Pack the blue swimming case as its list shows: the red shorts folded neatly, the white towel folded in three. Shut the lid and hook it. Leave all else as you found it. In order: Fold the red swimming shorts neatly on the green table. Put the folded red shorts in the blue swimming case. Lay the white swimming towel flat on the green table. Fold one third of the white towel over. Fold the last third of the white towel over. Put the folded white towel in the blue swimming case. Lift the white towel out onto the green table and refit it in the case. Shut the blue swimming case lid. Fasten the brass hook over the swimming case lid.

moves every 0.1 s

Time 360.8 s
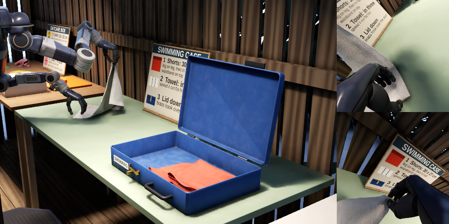C516 R422603848512599502597488522000t519546622i522560626m504554625r488551621l473553610e397586769 L370672838508600499401508511045t515483624i521423625m504422625r487422622l472420609e263630853

hold
hold
hold
hold
hold
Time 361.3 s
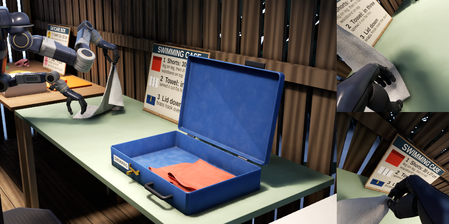C516 R422603848512599502597488522000t519546622i522560626m504554625r488551621l473553610e397586769 L370672838508600499401508511045t515483624i521423625m504422625r487422622l472420609e263630853

hold
L499501499
L499503500
L499505500500500499500
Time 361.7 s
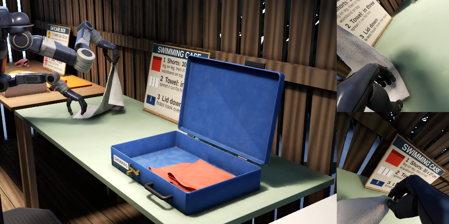C516 R422603848512599502597488522000t519546622i522560626m504554625r488551621l473553610e397586769 L370673839508600499401508511045t515483624i521423625m504422625r487422622l472420609e263631853

L499506500
L498507499
L498506500500500499500
L499505500
